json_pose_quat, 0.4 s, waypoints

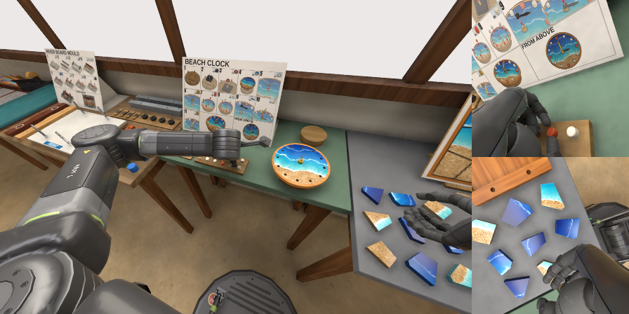R 436 -271 899, 71 34 -61, -55 -26 -79, 20, tips 15 30 125, 21 65 125, 4 65 125, -13 65 121, -27 67 109. L 504 210 794, 4 2 -100, -88 -48 -4, 7, tips 18 -31 106, 18 -62 108, 7 -44 74, -10 -40 66, -21 -39 59. Base. Camera 158 31 1253, 59 29 -75, 37 -93 -7
{"right": {"position": [0.436, -0.271, 0.899], "rotation": [0.373, -0.760, 0.479, -0.233], "gripper": 0.020, "thumb": [0.015, 0.030, 0.125], "index": [0.021, 0.065, 0.125], "middle": [0.004, 0.065, 0.125], "ring": [-0.013, 0.065, 0.121], "little": [-0.027, 0.067, 0.109]}, "left": {"position": [0.504, 0.210, 0.794], "rotation": [0.019, -0.860, 0.511, -0.011], "gripper": 0.007, "thumb": [0.018, -0.031, 0.106], "index": [0.018, -0.062, 0.108], "middle": [0.007, -0.044, 0.074], "ring": [-0.010, -0.040, 0.066], "little": [-0.021, -0.039, 0.059]}, "base": [0.000, 0.000, 0.000]}

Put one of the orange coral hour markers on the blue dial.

{"right": {"gripper": 0.021, "thumb": [0.015, 0.029, 0.125], "middle": [0.005, 0.065, 0.125]}, "left": {"position": [0.504, 0.210, 0.793], "rotation": [0.019, -0.860, 0.511, -0.012], "gripper": 0.001, "thumb": [0.018, -0.036, 0.106], "index": [0.019, -0.057, 0.108], "middle": [0.007, -0.044, 0.075], "little": [-0.021, -0.039, 0.060]}}
